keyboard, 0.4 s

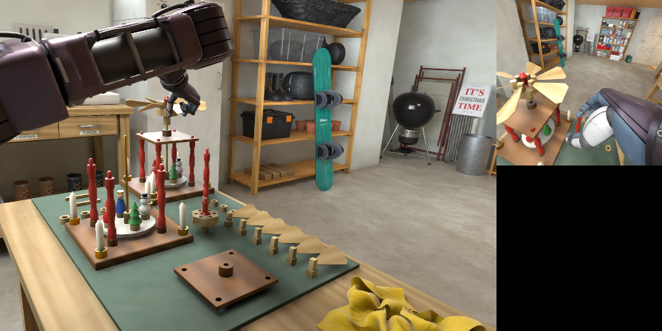R -179 136 987, -36 83 42, 77 1 64, 18, tips 13 18 105, 12 60 106, 5 36 62, -8 33 56, -18 33 50. Base. Camera 422, 1 26 96, 100 -6 0

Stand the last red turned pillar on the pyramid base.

> d54 f46 w57 i3 e6 j2
